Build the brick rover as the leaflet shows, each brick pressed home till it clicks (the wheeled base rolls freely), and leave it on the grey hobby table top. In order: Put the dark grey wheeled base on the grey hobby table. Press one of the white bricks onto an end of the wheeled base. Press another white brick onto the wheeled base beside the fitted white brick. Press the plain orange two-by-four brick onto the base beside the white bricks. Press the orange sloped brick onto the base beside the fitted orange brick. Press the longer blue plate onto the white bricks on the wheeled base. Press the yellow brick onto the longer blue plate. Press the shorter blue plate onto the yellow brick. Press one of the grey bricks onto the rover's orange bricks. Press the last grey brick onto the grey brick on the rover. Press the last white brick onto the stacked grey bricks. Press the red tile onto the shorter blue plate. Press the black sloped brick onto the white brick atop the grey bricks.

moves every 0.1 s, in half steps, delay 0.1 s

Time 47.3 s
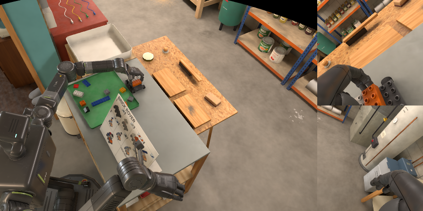C554 R518711314500600500600500503096t515488623i521606624m504606625r487607622l472604602e441707275 L480808523500600499416500446057t515488625i523416625m506416625r490457556l478458551e384755489

L497500499
hold
hold
hold
L499504498
L499512498
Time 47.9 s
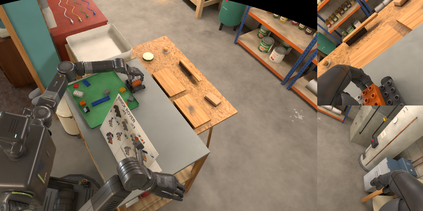C554 R518711314500600500600500503096t515488623i521606624m504606625r487607622l472604602e441707275 L480809523500600499416500446057t515488624i523416625m506416625r490457556l478458551e384755489

L499520498
L497528499
L497534499
L498540501
hold
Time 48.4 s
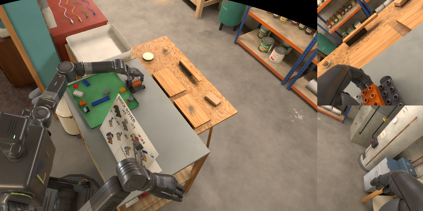C554 R517711314500600500600500503096t515488623i521606624m504606625r487607622l472604602e441707275 L480810523502600500416501446057t515489624i523417625m506417625r490457556l478458551e384755489

L497532499
L497524499
L497514499
L498506501
L497500499
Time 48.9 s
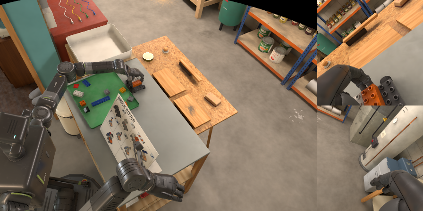C554 R518711314500600500600500503096t515488623i521606624m504606625r487607622l472604602e441707275 L480810523501600500416501446057t515489624i523417625m506417625r490457556l478458551e384755489

L497498499
hold
hold
hold
Lt502474496i499513499m500512498
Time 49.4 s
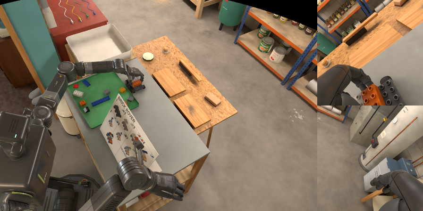C554 R518711314500600500600500503096t515488623i521606624m504606625r487607622l472604602e441707275 L480810523501600500416500446057t515489624i523417625m506417625r490457556l478458551e384755489

L497496497t500501500i500501500m500501500
Li500499500m500499500
L497494499t500501500i500498500m500499500
Lt500501500i500498500m500498500
L499486496t500501500i500497500m500498500
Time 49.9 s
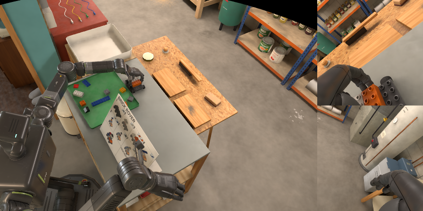C554 R518711314500600500600500503096t515488623i521606624m504606625r487607622l472604602e441707275 L480809523500600499416500446063t515492625i523415625m506415625r490457556l478458551e384755489

L499466496t500509499i500492500m500492500r500502504l501501503
L496446489500502500500t500510499i500489500m500489500l500501503
L487450454500516496500t500507500i500493500m500492500r500502507l501502506
L477468410501532491500t500501500i500499500m500498500r500500504l500501503
L468492380502546489500i500503500m500502500r500500504l500500503
